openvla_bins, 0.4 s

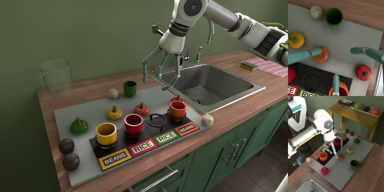R 45 -59 671, -28 68 67, 93 1 38, 75, tips 0 -44 199, 38 22 200, -38 22 199. Camera 444, 6 -85 -53

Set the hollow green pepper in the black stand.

78 112 165 128 129 128 110 128 128 128 128 128 128 128 128 128
